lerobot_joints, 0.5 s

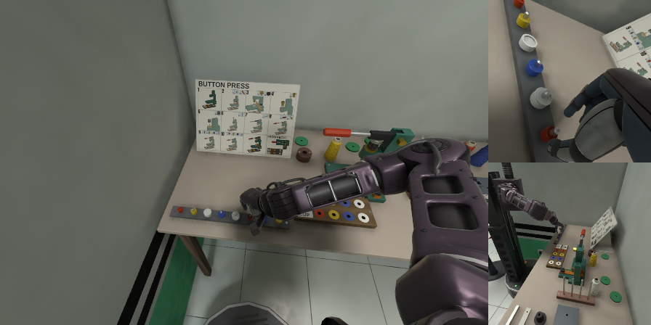R joints 81 45 -118 127 24 -54 78, 408 -69 55, 0 0 -100, 86 50 0, 18, tips 13 18 104, 13 60 105, 5 37 62, -8 34 55, -18 33 50. Torso joints 681. Base. Camera 129 -13 601, 66 -9 -75, -14 -99 0
{"j1.pos": 81.4, "j2.pos": 45.3, "j3.pos": -117.6, "j4.pos": 127.3, "j5.pos": 23.8, "j6.pos": -54.1, "j7.pos": 78.4, "grip.pos": 22, "thumb_x.pos": 13.1, "thumb_y.pos": 17.7, "thumb_z.pos": 104.4, "index_x.pos": 13.0, "index_y.pos": 59.5, "index_z.pos": 105.3, "middle_x.pos": 5.0, "middle_y.pos": 36.6, "middle_z.pos": 61.9, "ring_x.pos": -8.1, "ring_y.pos": 34.0, "ring_z.pos": 55.1, "little_x.pos": -18.2, "little_y.pos": 32.5, "little_z.pos": 49.8, "t1.pos": 681.2, "forward.pos": 0.0, "left.pos": 0.0, "turn_left.pos": 0.0}

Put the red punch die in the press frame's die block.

{"j1.pos": 77.9, "j2.pos": 44.0, "j3.pos": -118.6, "j4.pos": 124.0, "j5.pos": 19.3, "j6.pos": -52.3, "j7.pos": 80.2, "grip.pos": 20, "thumb_x.pos": 13.1, "thumb_y.pos": 19.0, "thumb_z.pos": 104.4, "index_x.pos": 13.0, "index_y.pos": 59.7, "index_z.pos": 105.3, "middle_x.pos": 4.9, "middle_y.pos": 37.0, "middle_z.pos": 61.8, "ring_x.pos": -8.0, "ring_y.pos": 33.9, "ring_z.pos": 55.3, "little_x.pos": -18.1, "little_y.pos": 32.5, "little_z.pos": 49.8, "t1.pos": 682.2, "forward.pos": 0.0, "left.pos": 0.0, "turn_left.pos": 0.0}
